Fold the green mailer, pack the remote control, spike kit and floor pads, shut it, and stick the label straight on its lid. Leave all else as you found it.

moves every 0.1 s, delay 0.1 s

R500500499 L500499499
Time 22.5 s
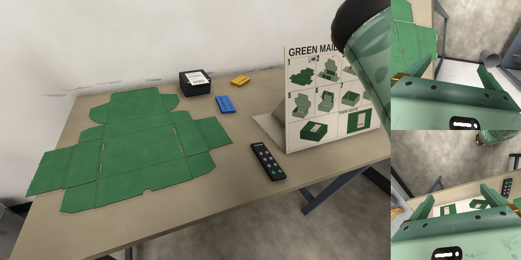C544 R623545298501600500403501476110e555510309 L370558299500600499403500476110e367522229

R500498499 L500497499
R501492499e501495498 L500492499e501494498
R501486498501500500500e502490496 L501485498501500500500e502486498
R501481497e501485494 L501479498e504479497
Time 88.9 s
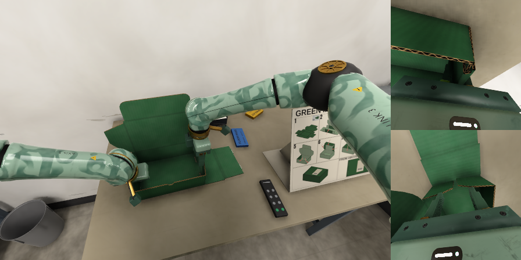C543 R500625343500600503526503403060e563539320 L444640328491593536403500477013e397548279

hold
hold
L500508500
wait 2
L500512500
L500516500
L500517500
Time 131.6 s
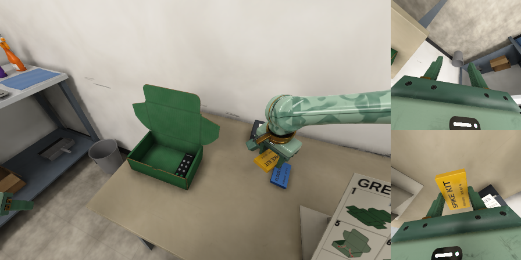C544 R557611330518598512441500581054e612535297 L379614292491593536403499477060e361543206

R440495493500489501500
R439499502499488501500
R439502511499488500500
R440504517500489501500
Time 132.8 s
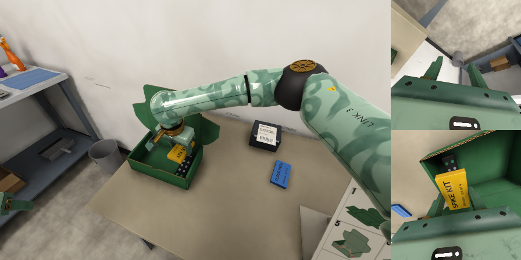C544 R482615344510598518410501544054e545540319 L379614292491593536403499477060e361543206

R475502509501495501500
hold
hold
hold
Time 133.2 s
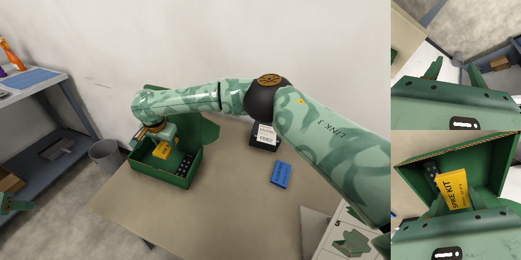C544 R471616348508598519407501536054e534544317 L380614292491593536403499477060e362543206

hold
hold
R502517504
R504535507
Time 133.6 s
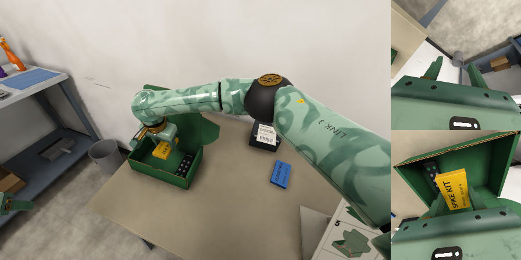C544 R471616348508598519407500536054e534544317 L379614292491593536403499477060e361543206

R503545505
R501545502
R501540500
R500532499501500500510
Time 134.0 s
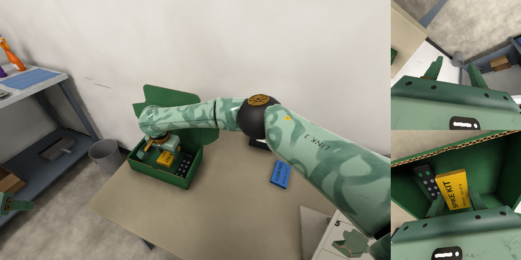C544 R471631350508598519407501536054e531556315 L379614292491593536403499477060e361543206

R500517500501501501506
hold
R501500500500500500500
R501498499
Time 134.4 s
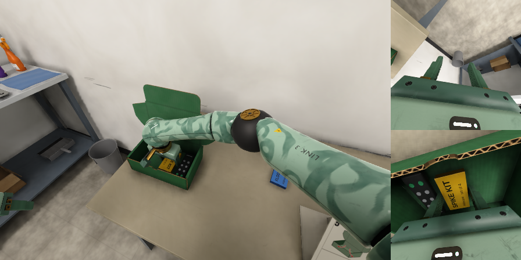C544 R471642350508598519407500537060e529561313 L379614292491593537403499477060e361543206

R500489499
R500478500
R500466500
R502458499
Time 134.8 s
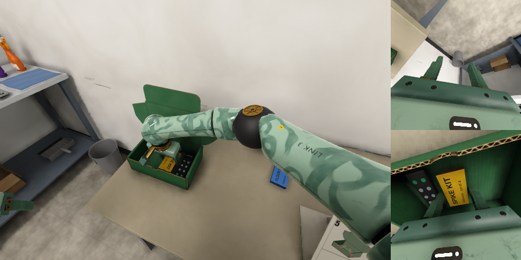C544 R471637350508598519407500537060e531559314 L379614292491593536403499477060e361543206

R508451497500499500500e516466511
R516451493
R532462487499497500500
R546478482499496500500
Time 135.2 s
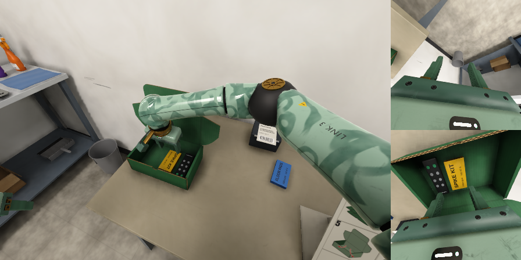C544 R474620349507598520407500536060e538545318 L379614292491593536403500477060e361543206

R554490479499495500500
R555496478499495499500
R556499478499495499500
R556499478499495499500
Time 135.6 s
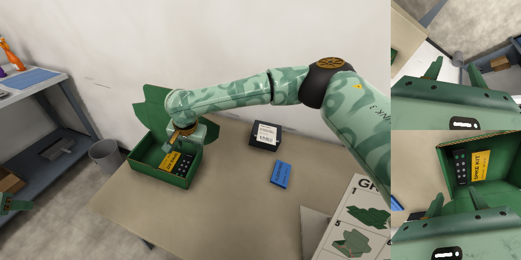C544 R496611341505598521404499529060e562538320 L379614292491593537403500477060e361543206

R555499477499495499500
R556499477499495499500
R556499480500495499500
R557499485500495499500
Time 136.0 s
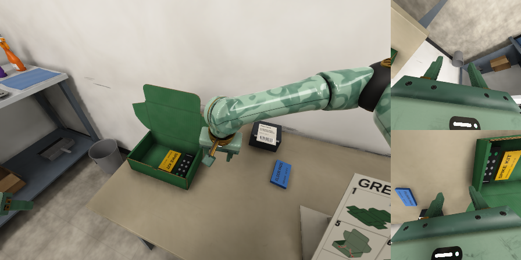C544 R519611332504598521402499521060e587537314 L379614292491593537403500477060e361543206

R555500501499495499500
R551502519499494499500
R542503535499494499500
R535503546500495499500
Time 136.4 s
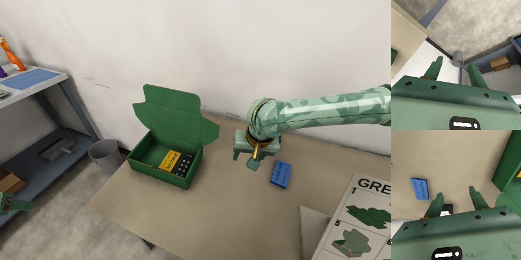C543 R542611332502598521401500513060e608539301 L379613292491593537403500477060e361543206

R531503550500495499500
R529502551500495500500
R529502552501495500500
R528502552501495500500
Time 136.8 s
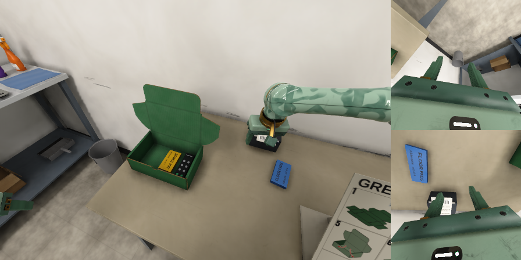C544 R556612353501598520400500505060e611541298 L379614292491593537403499477060e361543206

R528503551501495500500
R527503549501495499500
R524502544501496499500
R519501535501497500500
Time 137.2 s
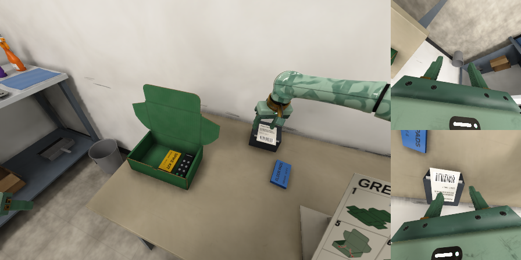C544 R567613374499598520400500497060e606544303 L379613292491593537403499477060e361543206

R511501520501498500500
R504500506
hold
hold
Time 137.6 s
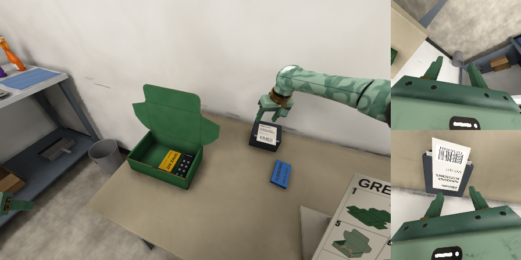C544 R573614384498598520400499494060e601545307 L379614292491593536403499477060e361543206

hold
B501505494
B503514484
R499499500 B505525472
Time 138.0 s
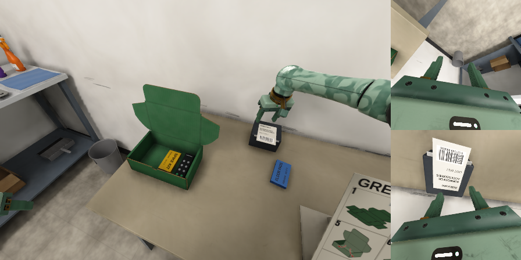C544 R572614384498598521400500494060e600545307 L379613292491593537403499477060e361543206

B508535461
B511544452
B513551444
B514556437
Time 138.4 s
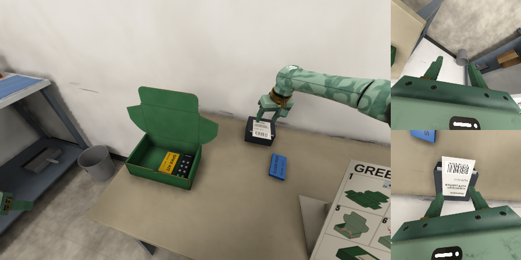C543 R573614384498598521400500494060e600545307 L379613292491593537403499477060e361543206

B516560431
B517563428
B517564428
B516563430
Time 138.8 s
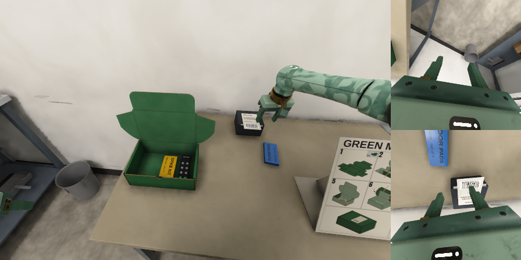C543 R573614384499598521400500494060e601545307 L379613292491593537403499477060e361543206

B515560433
B514555439
B512548446
B509539456
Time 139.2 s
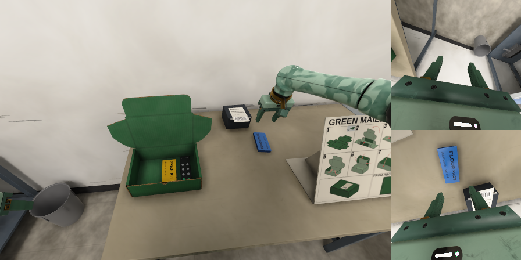C543 R573614384499598521400500494060e601545307 L380614292491593537403500477060e361543206

B507531465
B505521477
B502511488
hold
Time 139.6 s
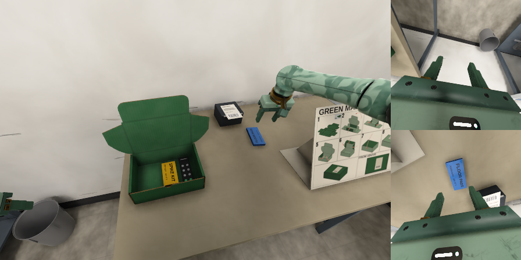C543 R573614384499598521400500494060e601545307 L380614292491593536403500477060e362543206

hold
hold
hold
hold
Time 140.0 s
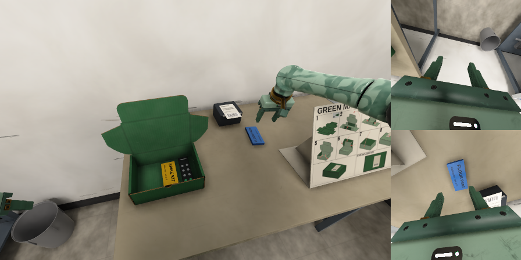C544 R573614384499598521400500494060e600545307 L379613292491593537403499477060e361543206

hold
R498514504500499500506
R494529508500499500515
R494538510
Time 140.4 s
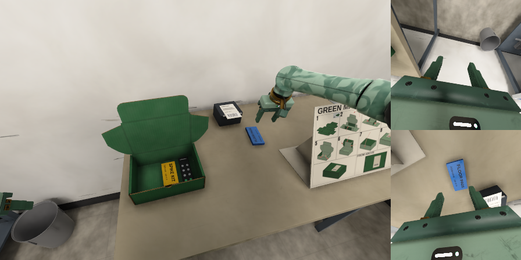C543 R572616385498598521400500493066e599547308 L379613292491593537403499477060e361543206

R497541510500500500505
R500538508
R500529506
R500516503
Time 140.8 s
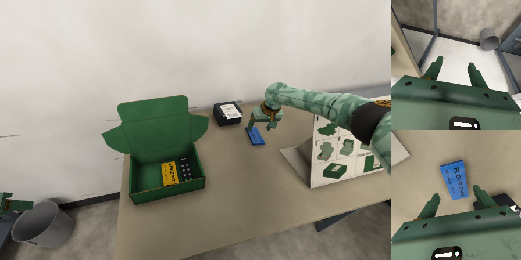C544 R571632389498598520400499493080e591556311 L379613292491593536403499477060e361543206

R500505501
hold
hold
R498508499501499500500
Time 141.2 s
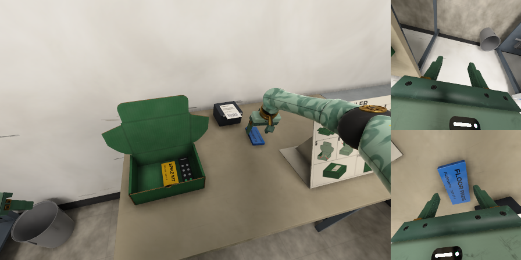C544 R571637390498598520400500493080e588559312 L379613292491593537403499477060e361543206

R497516499
R498515499500499500500
R499508500
hold
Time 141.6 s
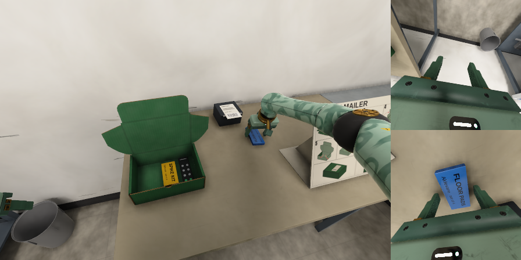C544 R570642389498598521400500492080e586561312 L379614292491593536403499477060e361543206

R500500500
R500499500500500500466
hold
hold
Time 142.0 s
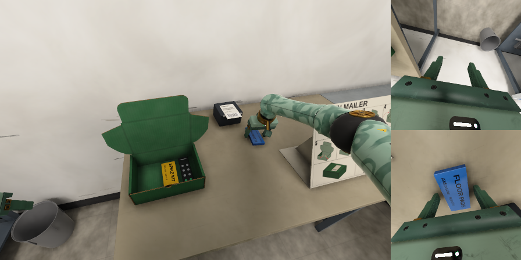C544 R570643390498598521400500492072e585562312 L379613292491593537403499477060e361543206

hold
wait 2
R500498500
R500493500
R500485499
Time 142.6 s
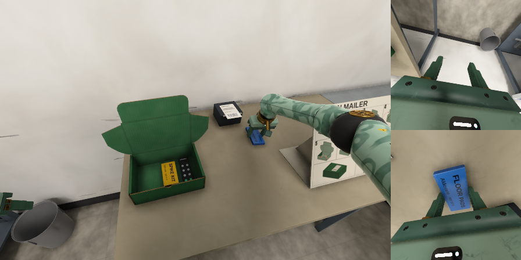C544 R570642390498598520400500492055e585562312 L379614292491593536403499477060e361543206

R501477495
R501473491e520480495
R501480493
hold
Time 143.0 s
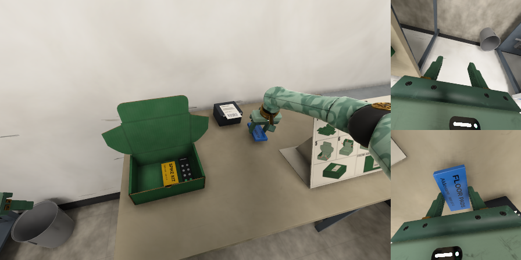C544 R570633388498598521400500492055e591556311 L379614292491593537403499477060e361543206

hold
hold
R493485491
R485473481
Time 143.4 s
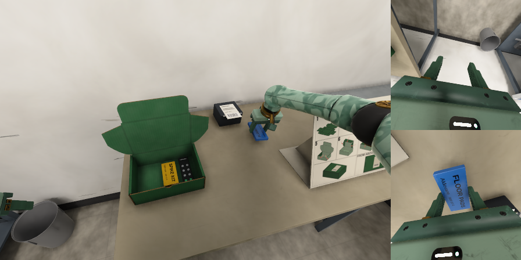C544 R570632387498598520400500492055e592555310 L379614292491593536403499477060e361543206

R472475471500498500500
R460484463
R454489460499498500500
R453491460499497500500e500489501
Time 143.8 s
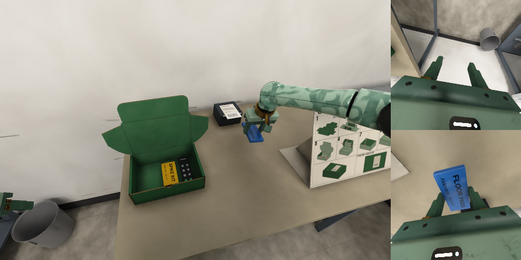C544 R556623374498598521401500490055e600549307 L379614292491593537403499477060e361543206

R453491459
R453491459499498500500
R454492460499497500500
R453492460
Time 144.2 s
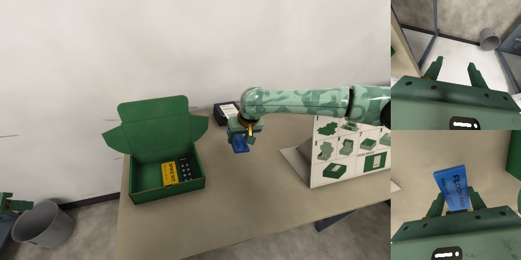C544 R537619357498598521401500486055e598545308 L379614292491593536403499477060e361543206

R451492462500498501500
R449493466500497501500
R445495472499497500500
R443497478499497500500
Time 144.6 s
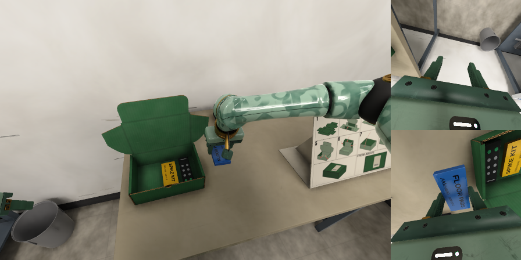C544 R516616342497598521402500483055e588543314 L379614292491593536403499477060e361543206

R441499484
R440499487500498501500
R439499488500497501500
R440500488
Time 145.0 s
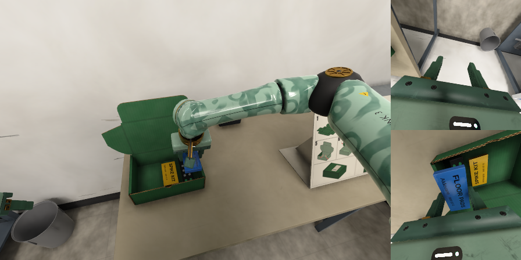C544 R490616335496598520402500480055e566542320 L379614292491593536403499477060e361543206

R440500488501498501500
R442499489501497501500
R447499490
R456499492500498501500
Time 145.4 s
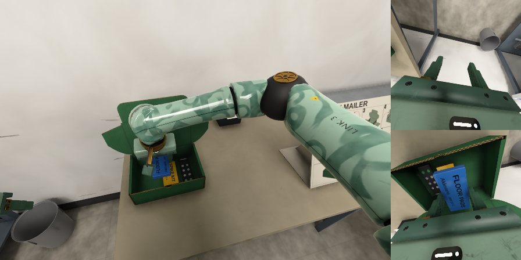C544 R465616330496598520403500476055e541544319 L379614292491593536403499477060e361543206

R475500495
hold
R501499501
hold
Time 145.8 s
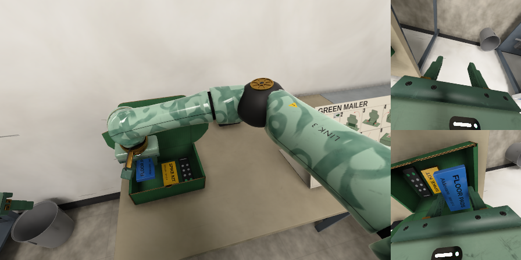C544 R456616329495598520403500475055e530546315 L379614292491593536403499477060e361543206

hold
hold
R499518503500499500500
R497536505
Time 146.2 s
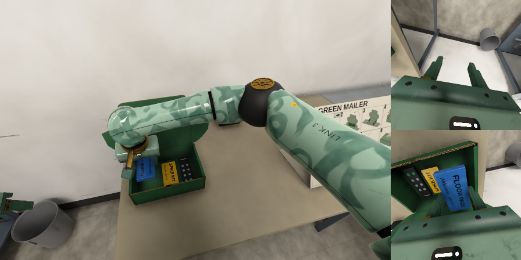C544 R456616329494598520403500475055e530546316 L379614292491593537403499477060e361543206

R497545503500499500500
R499545500e493526493 L502497501500501500500
R501540499 L514485508500508501500
R501532499501500500510 L528471516500516503497
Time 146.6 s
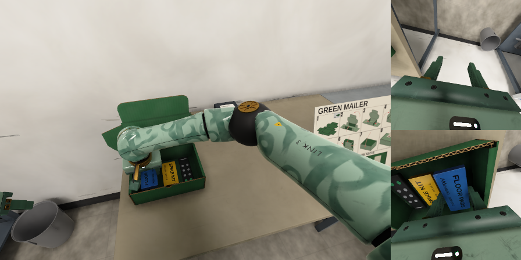C544 R455635330495598519403500474055e527557313 L380612292491593537402499479060e361543206

R501518500501500500506 L537463521500521504500
R500504500 L541459523500523504500
R500489499 L542457524500524503500
R500477500 L542457524499524503496e506475537
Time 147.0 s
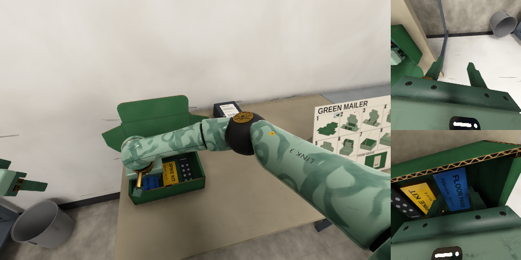C544 R455641330495598520404501474055e525562311 L396596301498592539401494510057e361538216

R500464500 L543458524499524504500e509472539
R501454500500499501500 L544460524500524504500e513472540
R508447502500495501500 L545463526500524504500e517475542
R517444506500490501496 L547467527500524503497e520475541
